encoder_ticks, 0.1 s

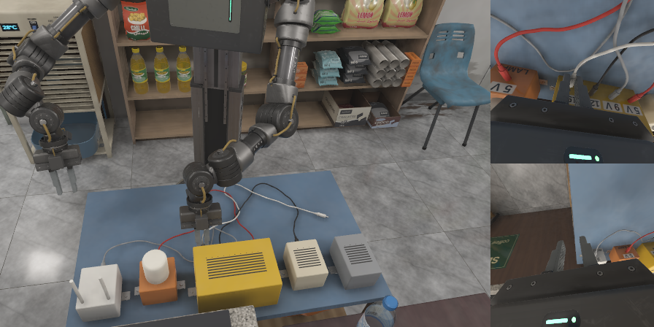R joints 39 42 -40 93 -75 -36 87, 558 -316 139, 34 16 -93, -42 91 0, 28. L joints 36 2 -42 62 -27 -75 82, 621 89 50, 35 12 -93, -30 95 0, 10. Torso joints 855. Base. Camera 1202 229 937, -73 -5 -69, -12 99 6
2489,2531,1590,3107,1198,1634,3038,28,2459,2071,1570,2755,1742,1192,2986,10,855,0,0,2048

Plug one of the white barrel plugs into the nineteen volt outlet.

2489,2531,1590,3107,1198,1634,3038,29,2463,2072,1568,2745,1747,1201,2984,0,855,0,0,2048
